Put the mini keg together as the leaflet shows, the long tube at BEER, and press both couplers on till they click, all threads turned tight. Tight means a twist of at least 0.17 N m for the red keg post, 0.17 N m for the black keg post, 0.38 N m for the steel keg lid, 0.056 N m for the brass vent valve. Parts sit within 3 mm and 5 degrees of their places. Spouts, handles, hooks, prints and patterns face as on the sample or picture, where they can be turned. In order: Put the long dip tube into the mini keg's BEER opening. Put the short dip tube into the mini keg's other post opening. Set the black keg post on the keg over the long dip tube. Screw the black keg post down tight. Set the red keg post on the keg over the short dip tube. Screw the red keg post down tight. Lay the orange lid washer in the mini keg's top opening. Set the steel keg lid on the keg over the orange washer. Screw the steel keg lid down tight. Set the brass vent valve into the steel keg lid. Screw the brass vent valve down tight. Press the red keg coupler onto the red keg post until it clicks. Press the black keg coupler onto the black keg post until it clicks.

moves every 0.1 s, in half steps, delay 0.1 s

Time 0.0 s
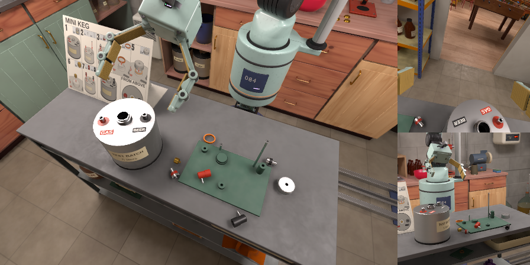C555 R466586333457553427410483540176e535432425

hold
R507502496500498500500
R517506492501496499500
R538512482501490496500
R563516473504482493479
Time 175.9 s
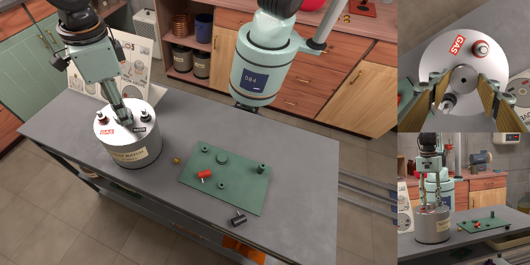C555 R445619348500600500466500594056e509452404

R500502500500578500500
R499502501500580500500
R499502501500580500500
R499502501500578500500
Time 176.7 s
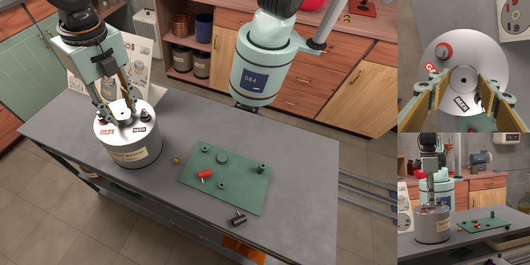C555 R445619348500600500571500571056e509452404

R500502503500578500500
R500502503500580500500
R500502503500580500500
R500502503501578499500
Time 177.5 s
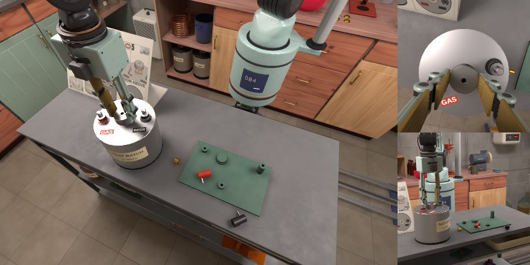C555 R444619348500600500591500459056e509452404

R500502503501578499500
R501502501501578499500
R501502501500580500500
R501502501500578500500
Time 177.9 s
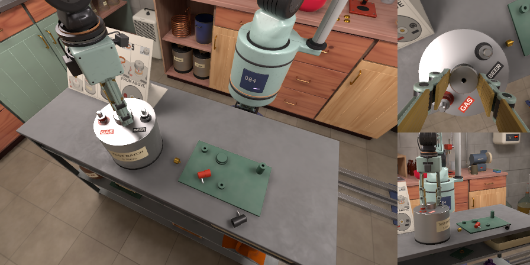C555 R444619348500600500545500411056e509452404

R501502501499578499500
R501502501499580499500
R501502501500580500500
R501502501500578500500
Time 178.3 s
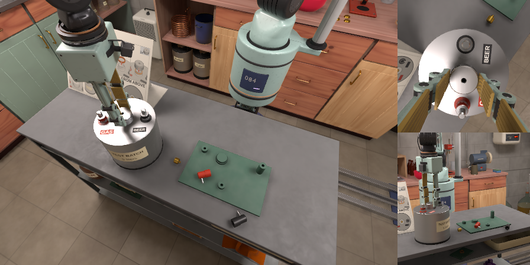C555 R444619348499600500485500401056e509452403

R501502501499578499500
R501502501499578499500
R501502501499578499500
R501502501500580500500
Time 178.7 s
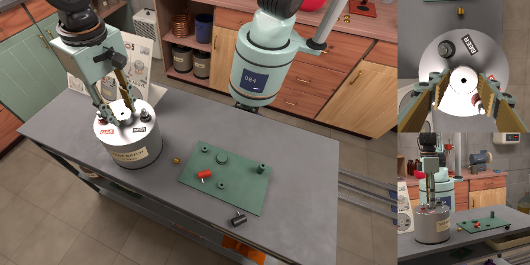C555 R444619349500600500438500422056e509452404

R500502500500580500500
R501502499500578500500
R500502500500578500500
R500502500500578500500
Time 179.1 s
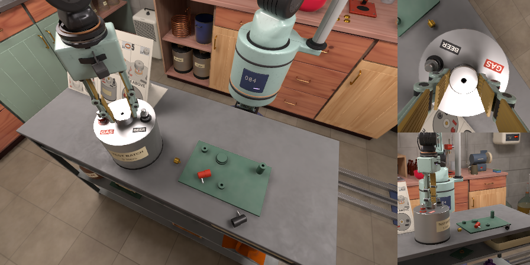C555 R444619349500600500402500478056e509452404

R500502500500578500500
R500502500500580500500
R500502500500580500500
R500502500500572500510
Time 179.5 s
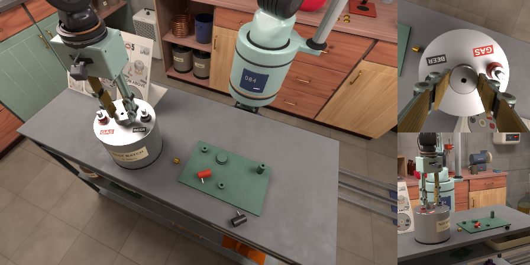C555 R445619349500600500405500531056e509452404

R500502500500544500506
R500502500500516500500
hold
R500498500500492500500
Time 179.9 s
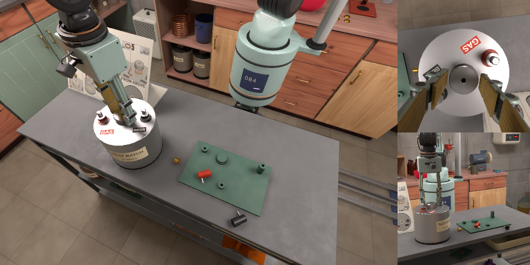C555 R445619349500600500422500562062e509452403

R500498500500464500500
R500500500500434500500
R500500500500420500500
R500500500500418500500
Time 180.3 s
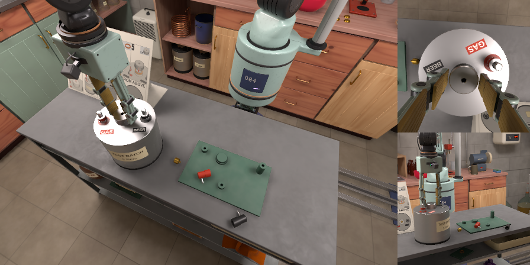C555 R445619349500600500405500532062e509452404

R500500500500418500500
R500500500500418500500
R500500500500418500500
R500500500500418500500
